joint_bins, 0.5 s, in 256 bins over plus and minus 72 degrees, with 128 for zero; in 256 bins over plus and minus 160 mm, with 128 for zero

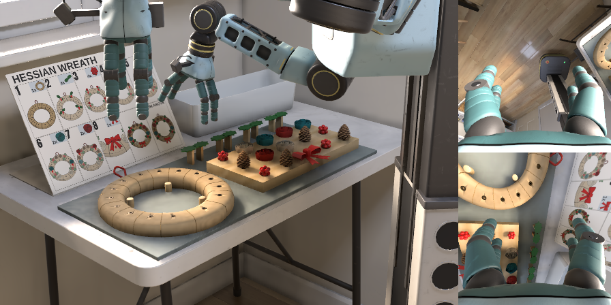R joints -11 8 29 123 15 -102 18, 358 -412 184, 24 -7 -97, 75 -62 23, 112, tips 19 -66 131, 19 66 131, -19 66 131, -19 -66 131. L joints 120 69 -106 110 104 -98 131, 427 306 443, 0 0 -100, 0 -100 0, 112, tips 19 66 131, 19 -66 131, -19 -66 131, -19 66 131. Torso joints 810. Base. Camera 341 1297 754, -4 -93 -37, -100 5 -1

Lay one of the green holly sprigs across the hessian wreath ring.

118 126 152 128 136 115 116 255 128 128 128 128 128 128 128 128 128 128 128 128 128 128 128 128 128 128 128 255 128 128 128 128 128 128 128 128 128 128 128 128 128 128 128 128
